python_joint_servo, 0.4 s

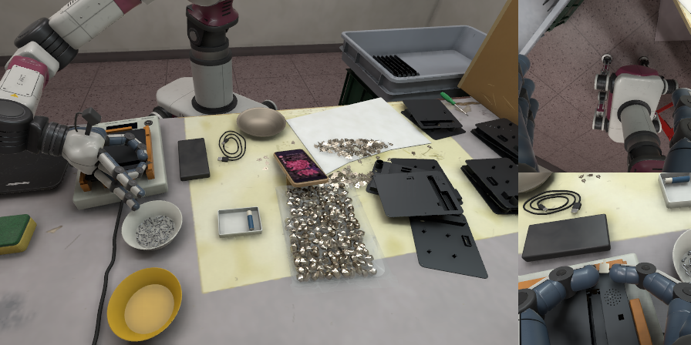R joints 149 134 58 90 123 83 -172, 357 -567 66, 60 63 -49, 70 -71 -4, 8, tips 0 -14 129, 23 102 129, 0 12 131, -23 99 132. L joints 149 47 75 110 121 96 -29, 500 209 323, 0 0 -100, 0 -100 0, 126, tips 0 76 145, 23 -74 147, 0 -74 147, -23 -74 147. Torso joints 120. Camera 787 -799 489, -38 59 -72, 82 57 4
right.servo_j([2.609, 2.338, 1.013, 1.579, 2.138, 1.454, -3.009])
right.gripper.move(0.008)
right.move_thumb(0.000, -0.014, 0.129)
right.move_index(0.023, 0.102, 0.129)
right.move_middle(0.000, 0.012, 0.131)
right.move_ring(-0.023, 0.099, 0.132)
left.servo_j([2.596, 0.819, 1.310, 1.926, 2.113, 1.667, -0.502])
left.gripper.move(0.126)
left.move_thumb(0.000, 0.076, 0.145)
left.move_index(0.023, -0.074, 0.147)
left.move_middle(0.000, -0.074, 0.147)
left.move_ring(-0.023, -0.074, 0.147)
torso.move(0.120)

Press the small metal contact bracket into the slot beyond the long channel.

right.servo_j([2.609, 2.341, 1.011, 1.584, 2.137, 1.451, -3.008])
right.gripper.move(0.009)
right.move_index(0.023, 0.102, 0.130)
right.move_ring(-0.023, 0.103, 0.128)
